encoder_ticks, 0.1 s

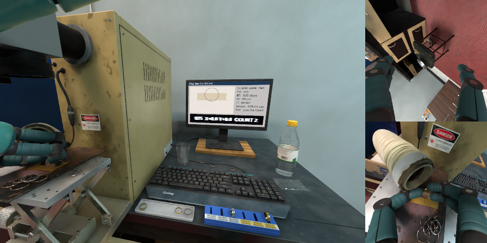R joints 116 7 -108 72 71 -96 -154, 547 4 946, 59 -57 -57, -52 -81 27, 10, tips 0 -15 130, 12 10 129, -12 14 131. L joints -48 15 -4 98 -25 20 -2, 94 322 613, 82 -8 -57, -41 60 -68, 126, tips 0 75 145, 12 -74 147, -12 -74 147. Torso joints 469. Base. Head -36 12. Camera 183 -55 1073, 79 -58 -21, -59 -81 0
3365,2123,819,2872,2851,956,291,10,0,-15,130,12,10,129,-12,14,131,1499,2217,2002,3165,1766,2279,2028,126,0,75,145,12,-74,147,-12,-74,147,469,0,0,2048,1638,2184

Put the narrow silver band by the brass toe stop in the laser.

3365,2123,819,2872,2851,956,291,12,0,-17,130,12,12,129,-12,16,131,1499,2217,2002,3165,1766,2279,2028,126,0,75,145,12,-74,147,-12,-74,147,469,0,0,2048,1638,2184
